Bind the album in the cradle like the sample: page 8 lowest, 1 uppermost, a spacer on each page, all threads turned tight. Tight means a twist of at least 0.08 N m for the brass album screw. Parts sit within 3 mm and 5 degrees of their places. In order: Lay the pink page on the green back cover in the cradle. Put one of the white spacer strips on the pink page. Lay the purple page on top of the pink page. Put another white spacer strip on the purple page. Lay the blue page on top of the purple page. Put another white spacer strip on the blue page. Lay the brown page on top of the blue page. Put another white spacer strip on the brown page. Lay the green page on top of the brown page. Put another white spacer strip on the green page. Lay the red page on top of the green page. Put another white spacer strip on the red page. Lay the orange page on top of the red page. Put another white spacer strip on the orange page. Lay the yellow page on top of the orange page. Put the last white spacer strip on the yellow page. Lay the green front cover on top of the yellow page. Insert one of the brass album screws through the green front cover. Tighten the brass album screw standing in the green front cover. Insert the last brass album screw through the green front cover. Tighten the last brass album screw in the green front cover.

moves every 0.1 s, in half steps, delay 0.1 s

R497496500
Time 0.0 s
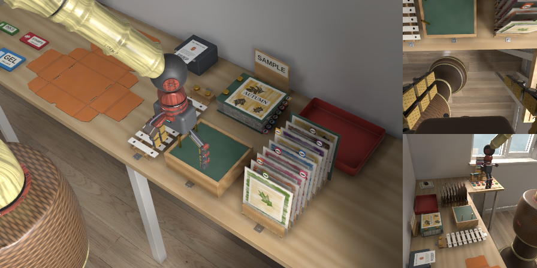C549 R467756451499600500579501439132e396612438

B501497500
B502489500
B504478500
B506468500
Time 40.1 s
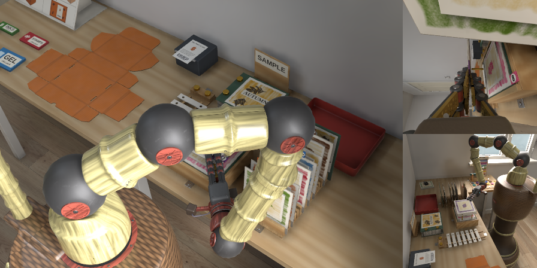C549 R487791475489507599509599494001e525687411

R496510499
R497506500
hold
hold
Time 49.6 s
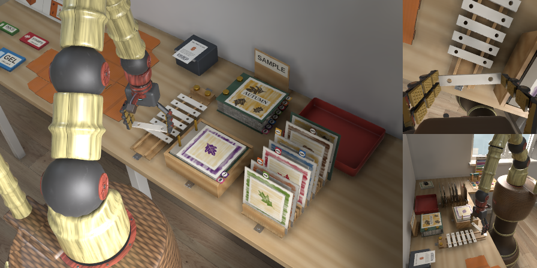C549 R436803521499600500597501477119e431637481

R514462493498462499500
R516464493498464499500
R518468492500464500500
R521472491500466500500
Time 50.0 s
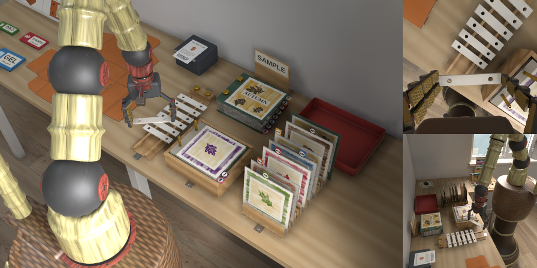C549 R439795520500600500600500505119e432631476

R523476491500466500500
R525480492501466498500
R526484491501466498500
R528488489500468500500
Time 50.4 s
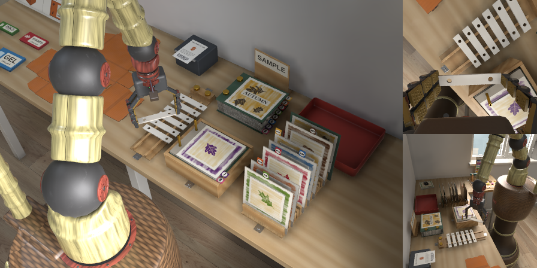C549 R443790518499600500595500531119e435628472

R530492489500468500500
R533494489498468499500
R536496489498468499500
R537496487501466498500
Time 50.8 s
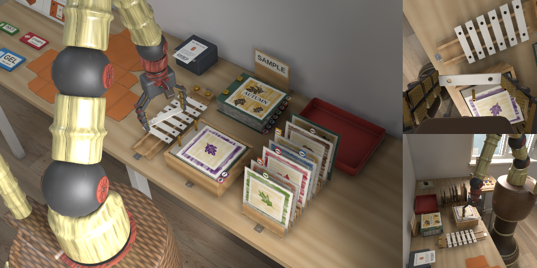C549 R450789517499600500584501554119e439627470

R539498486501466498500
R539500486500470500500
R535506487500474500500
R529514491501482498500
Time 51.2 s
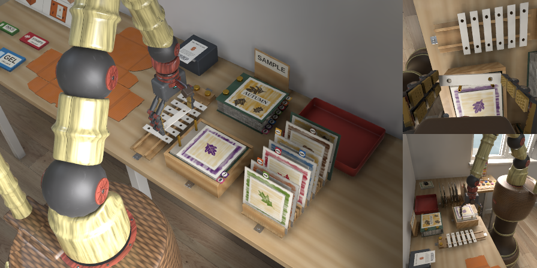C549 R458789514499600500568501573119e444627469

R519520493
R510512495500498500500
R502502494
hold
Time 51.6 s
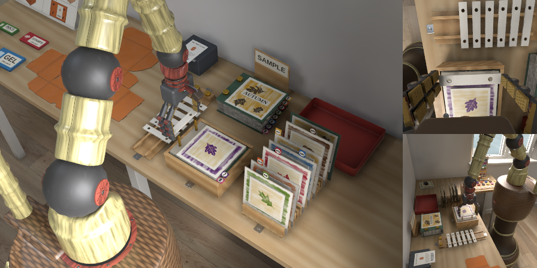C549 R463793513499600500562500579119e448630470

hold
hold
hold
R503498497
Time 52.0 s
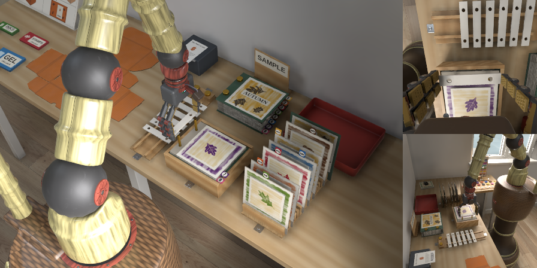C549 R463793513499600500562500579119e448629470

hold
R503498497
hold
hold
R512500489500502500500
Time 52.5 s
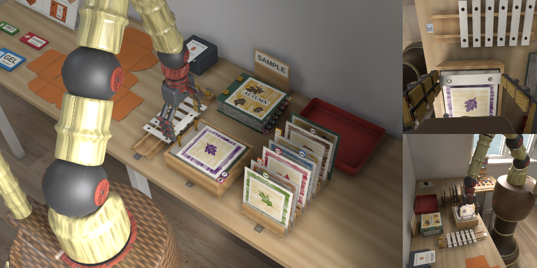C549 R463793513499600500562500579119e448630470

R521502481
R516504485
R507504492
R500508497
